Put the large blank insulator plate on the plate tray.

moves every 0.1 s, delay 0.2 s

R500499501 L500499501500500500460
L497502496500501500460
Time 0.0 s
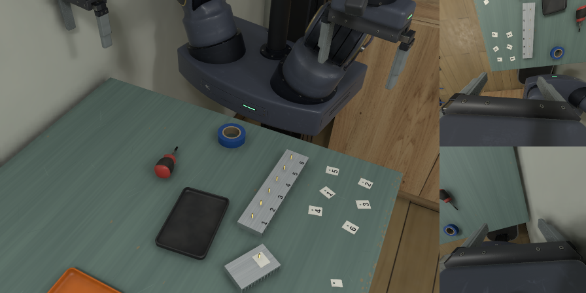C543 R430616462500600500422500563110e493538504 L556599403500600500422500563110e596539470

L491505489500502500460
R500500501 L485510480499503500460
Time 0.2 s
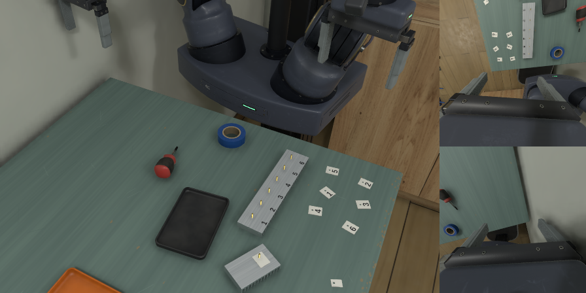C543 R430615462500600500422500563110e493538504 L555599402500600500422500563104e596539469

L479514473499504501460
L475518466499504501460
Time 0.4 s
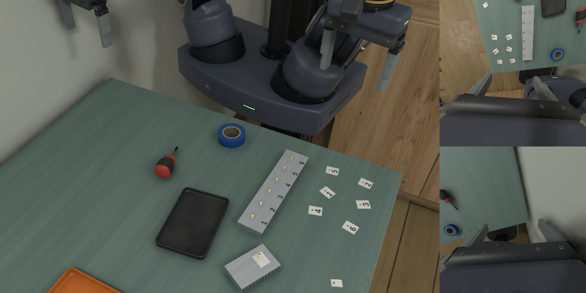C543 R430616462500600500422500563110e493538504 L553601398500600500424500564076e594538465

L472520462500504501469
L471523461499504500500
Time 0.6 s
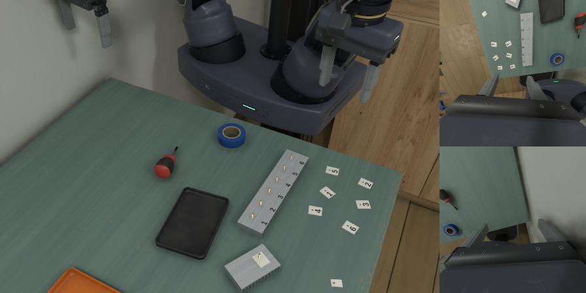C543 R430616462500600500422500563110e493538504 L547605391499600500426500567047e590538457

L471524461499504500500
L471525462499505501500
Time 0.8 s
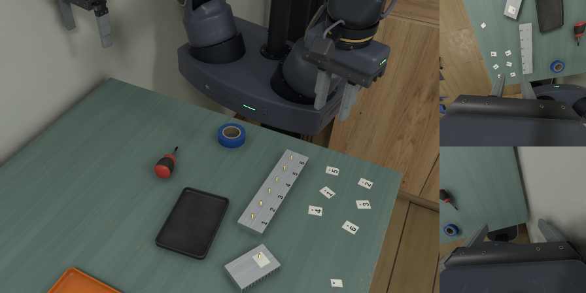C543 R430616462500600500422500563110e493538504 L541610383499600500427500569030e585538447

L472527462499505501500
L473529463499504501500
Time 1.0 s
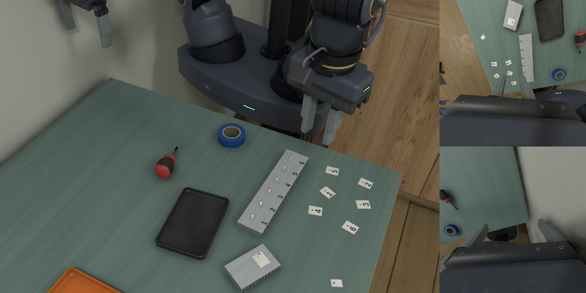C543 R430616462500600500422500563110e493538504 L535615375499600500430499571030e579540438

L474531465498504501500
L475534467498504501500
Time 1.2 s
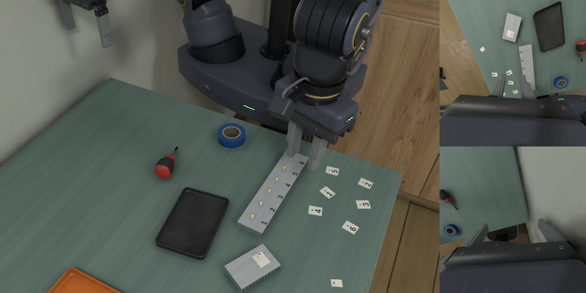C543 R430616462500600500422500563110e493538504 L529621367499600500432499573030e574543430

L477537469499504500500
L480538473499504500500
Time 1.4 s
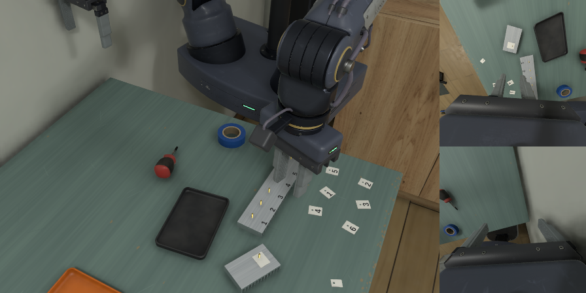C543 R430616462500600500422500563110e493538504 L524628360498600499434500575030e569547422

L485536480499505501500
L491531488499505501500
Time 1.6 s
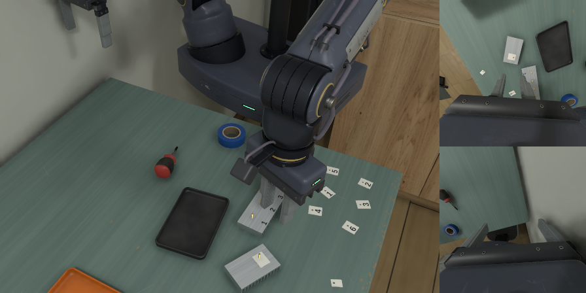C543 R430616462500600500422500563110e493538504 L520637354499600499437500577030e564552415

L495526493499504501500
L497519498499503501500
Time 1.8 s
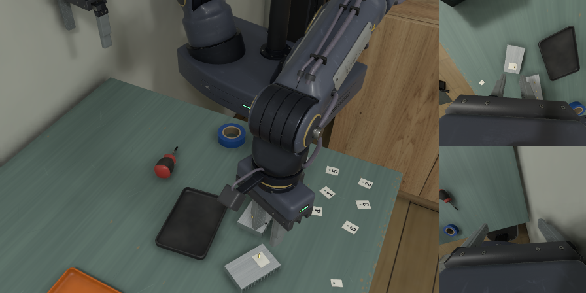C543 R430616462500600500422500563110e493538504 L518644351498600499439499580030e561556411

L499513500499503501500
L500506501
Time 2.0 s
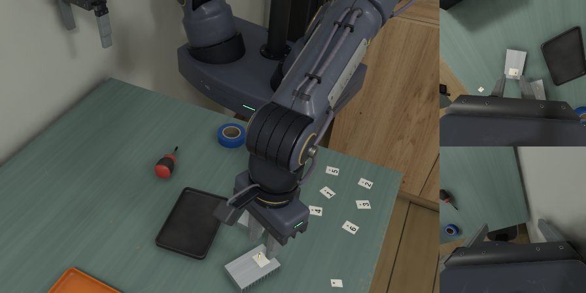C543 R430616462500600500422500563110e493538504 L517648350497600499441499581030e561558409

hold
hold
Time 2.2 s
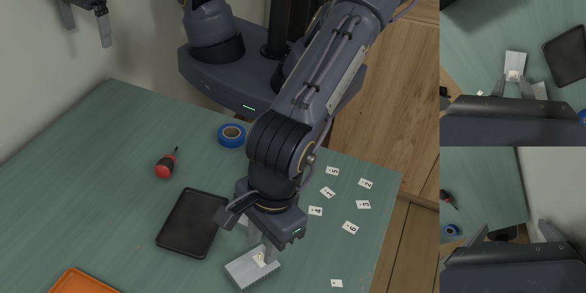C543 R430616462500600500422500563110e493538504 L517650350497600498443500582030e561558409

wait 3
L500498502
hold
hold
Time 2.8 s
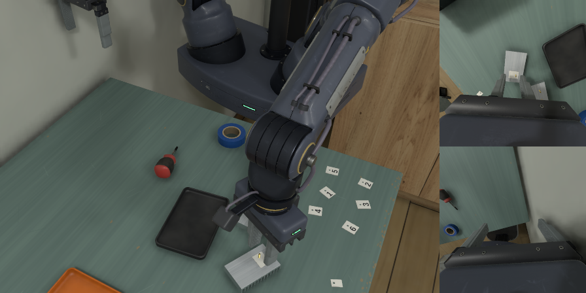C543 R430616462500600500422500563110e493538504 L517650350497600498443500582030e561558409

hold
L499505501500501500500
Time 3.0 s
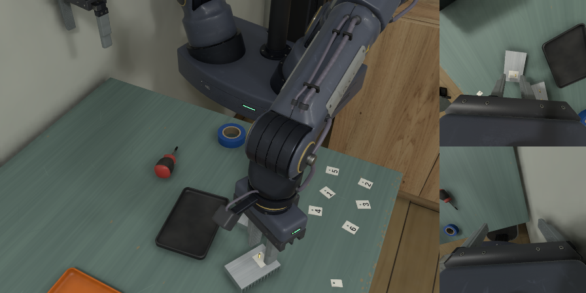C543 R430616462500600500422500563110e493538504 L517650350497600498443500582030e561558409

L498512502500503500500
L498514502500503499500
L499512502
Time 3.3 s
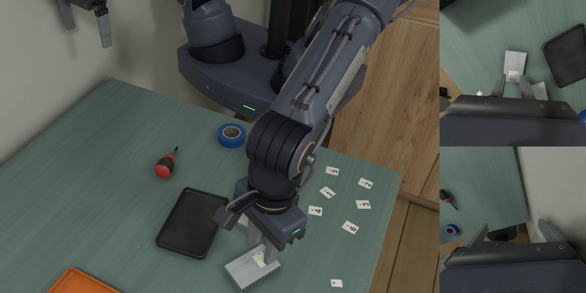C543 R430616462500600500422500563110e493538504 L517651350497600498443500582030e560559408

L499508502500501500500
L500506501
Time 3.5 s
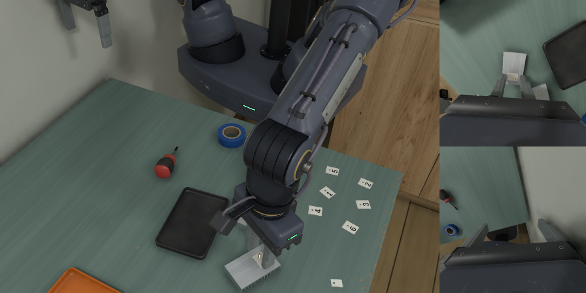C543 R430616462500600500422500563110e493538504 L516654350497600498445500584030e559560407

L500504500
L500503501
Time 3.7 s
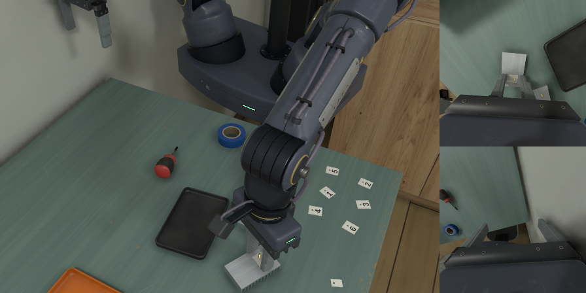C543 R430616462500600500422500563110e493538504 L516656351497600499446500584030e559560407

hold
hold
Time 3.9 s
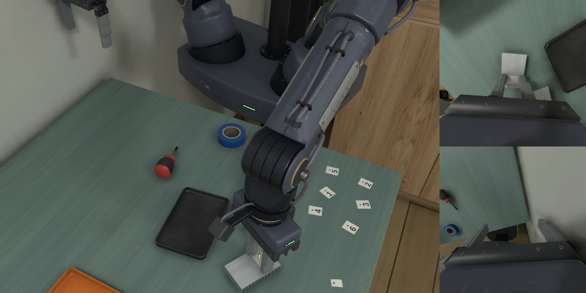C543 R430616462500600500422500563110e493538504 L516657351497600499446500584030e559561406

hold
L500500501500500500495
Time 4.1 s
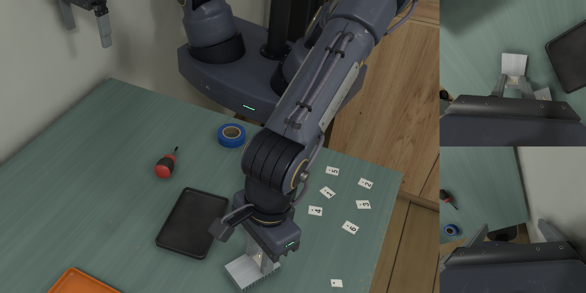C543 R430616462500600500422500563110e493538504 L516657351497600498446500584030e559561406

hold
hold
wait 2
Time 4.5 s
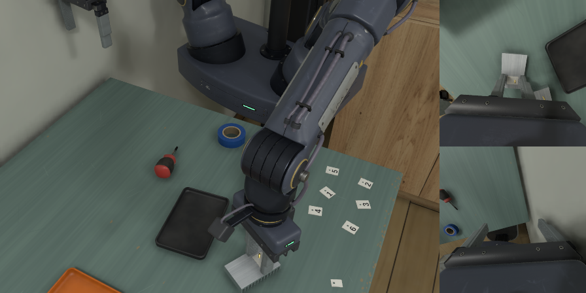C543 R430616462500600500422500563110e493538504 L516657351497600498446500584026e559561406

hold
hold
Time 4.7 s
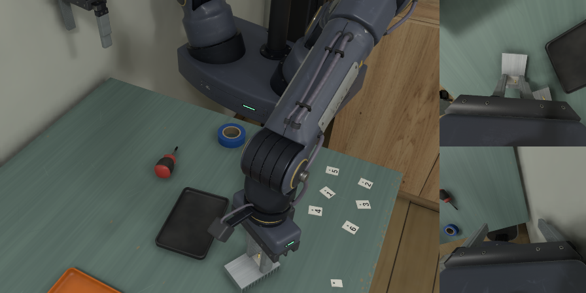C543 R430616462500600500422500563110e493538504 L516657351497600498446500584026e559561406

L500499501
hold
L500500501
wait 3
L500500501500500500497
L500500501500500500496
hold
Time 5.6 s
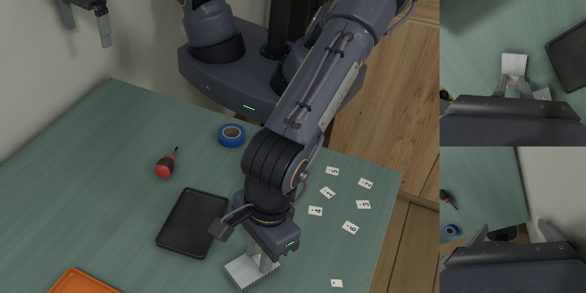C543 R430616462500600500422500563110e493538504 L516657351497600498446500584025e559561406

hold
L500500501500500500509
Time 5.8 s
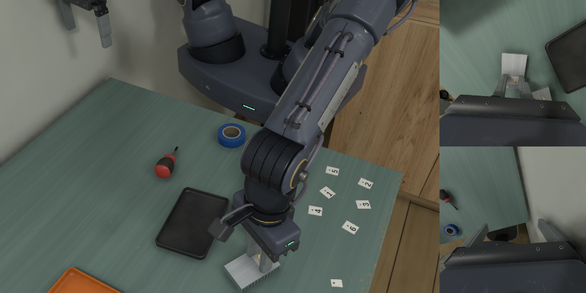C543 R430616462500600500422500563110e493538504 L516657351497600498446500584025e559561406

hold
hold
hold
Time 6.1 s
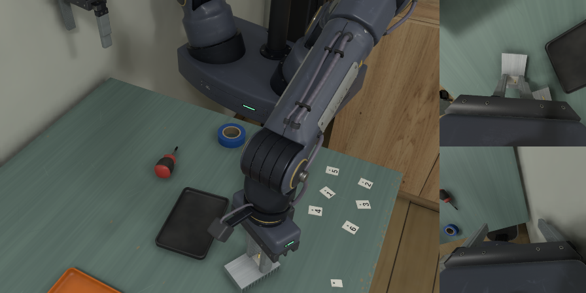C543 R430616462500600500422500563110e493538504 L516657351497600498446500584025e559561406

hold
L501500501499500501500
hold
L500500501499500502500
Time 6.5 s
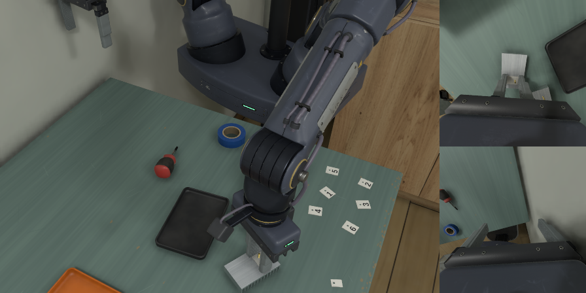C543 R430616462500600500422500563110e493538504 L516657351497600498446500584025e559561407

L500500501499500502500
L500500501498500503500
